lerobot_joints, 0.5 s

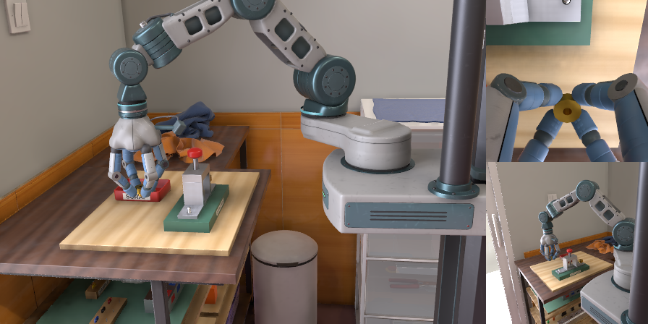R joints 47 -75 36 86 0 58 -15, 567 92 103, 0 0 -100, 73 68 0, 21, tips 0 -20 156, 21 0 156, 0 19 156, -19 0 156. Torso joints 564. Base. Camera 194 1112 502, 14 -94 -31, -99 -13 -4
{"j1.pos": 46.6, "j2.pos": -75.0, "j3.pos": 36.1, "j4.pos": 86.1, "j5.pos": 0.0, "j6.pos": 57.5, "j7.pos": -14.8, "grip.pos": 13, "thumb_x.pos": 0.0, "thumb_y.pos": -20.2, "thumb_z.pos": 156.1, "index_x.pos": 20.6, "index_y.pos": 0.0, "index_z.pos": 156.2, "middle_x.pos": 0.0, "middle_y.pos": 19.4, "middle_z.pos": 156.4, "ring_x.pos": -18.9, "ring_y.pos": 0.0, "ring_z.pos": 156.1, "t1.pos": 564.2, "forward.pos": 0.0, "left.pos": 0.0, "turn_left.pos": 0.0}

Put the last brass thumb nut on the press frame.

{"j1.pos": 52.4, "j2.pos": -88.9, "j3.pos": 25.6, "j4.pos": 103.6, "j5.pos": -0.3, "j6.pos": 50.7, "j7.pos": -6.4, "grip.pos": 4, "thumb_x.pos": 0.0, "thumb_y.pos": -9.3, "thumb_z.pos": 150.6, "index_x.pos": 1.5, "index_y.pos": 0.0, "index_z.pos": 146.1, "middle_x.pos": 0.0, "middle_y.pos": 0.1, "middle_z.pos": 146.0, "ring_x.pos": 0.1, "ring_y.pos": 0.0, "ring_z.pos": 146.1, "t1.pos": 564.2, "forward.pos": 0.0, "left.pos": 0.0, "turn_left.pos": 0.0}
